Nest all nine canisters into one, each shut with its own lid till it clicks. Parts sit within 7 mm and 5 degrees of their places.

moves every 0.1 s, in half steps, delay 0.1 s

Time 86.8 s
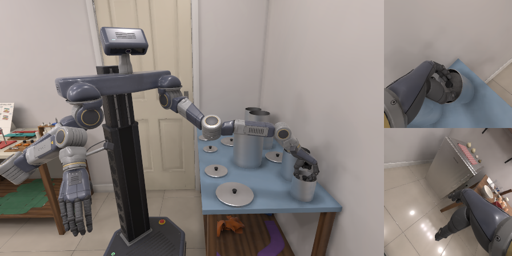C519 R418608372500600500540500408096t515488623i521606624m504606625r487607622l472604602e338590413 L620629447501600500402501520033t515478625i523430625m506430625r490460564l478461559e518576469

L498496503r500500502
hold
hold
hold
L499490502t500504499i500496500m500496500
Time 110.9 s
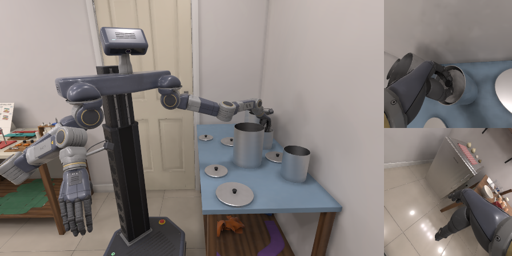C519 R418608372500600500540500408096t515488623i521606624m504606625r487607622l472604602e338591413 L621624582500600500420500440016t514467623i524436625m505435625r490457556l478458551e541570517

L500492500t501512501i500489500m501489500r500502506l501502505
Lt501503500i500499500m501498500r500501504l501501503
Lt500499500i500503500m500502500
Lm500503500r500500502l500500502
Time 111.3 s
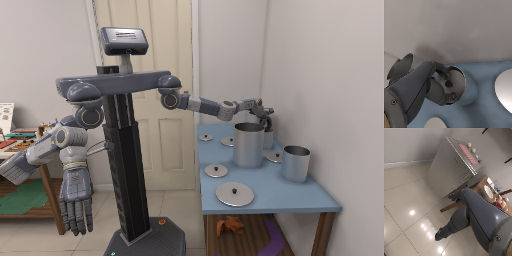C519 R418608372500600500540500408096t515488623i521606624m504606625r487607622l472604602e338591412 L621623582500600500420500440044t515482624i524422625m506422625r490459562l479461556e541569517

L497496501i500502500m500502500r500500502
L497490501r500500502l500500502
L497478501r500500502
L497462501l501500502
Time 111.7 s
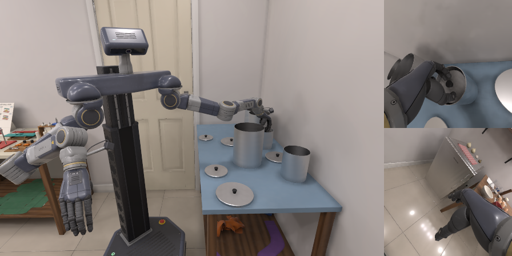C519 R418608372500600500540500408096t515488623i521606624m504606625r487607622l472604602e338591413 L621622582500600500420500440040t515481624i524426625m506426625r490459564l478461558e541569517

L494450501e506472494
L481444507500498500500e504470486
L461448515500496500500e503476481
L433474530500492500500e499492473
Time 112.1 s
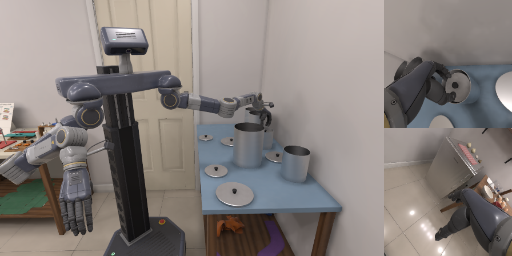C519 R418608372500600500540500408096t515488623i521606624m504606625r487607622l472604602e338590413 L619612583500600500420500439040t515481624i524426625m506426625r490459566l479461560e542564515

L409502541500488500500
L400518544500486500500
L400522544500486500500
L400524544499488502500e495514492
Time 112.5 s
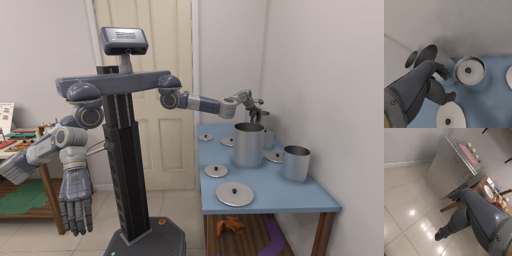C519 R418608372500600500540500408096t515488623i521606624m504606625r487607622l472604602e338591413 L602611591500600500426500433040t515481624i524426625m506426625r490459566l479461560e541565509

L401524543499488502500e499508502
L401524545500486500500e498512506
L400524544500486500500e498516513
L400524544499488502500e498518518
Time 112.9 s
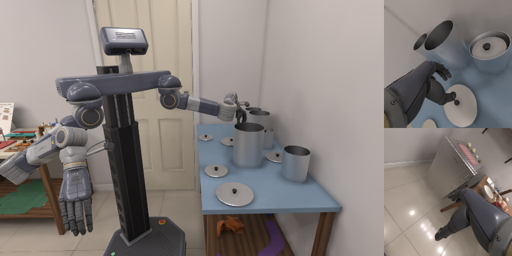C519 R418608372500600500540500408096t515488623i521606624m504606625r487607622l472604602e338591413 L580616600501600500433500426040t515481624i524426625m506426625r490459566l479461560e541568509

L401524545499488502500e498518525
L401524545500486500500e499516528
L400524544500486500500e497520534
L401522543500486500500e496518543
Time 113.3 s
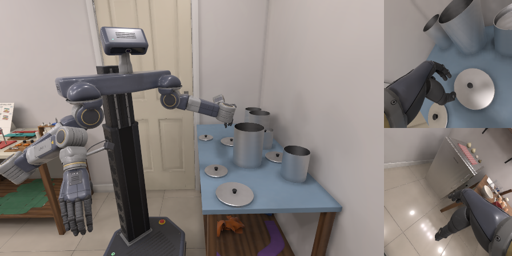C519 R418608372500600500540500408096t515488623i521606624m504606625r487607622l472604602e338590413 L559622610500600500440500420040t515481624i524426625m506426625r490459566l479461560e540572515

L402522544500488500500e496516547
L402524544500488500500e492518552
L402528544500486500500e488520554
L412536540500488500500e486524551
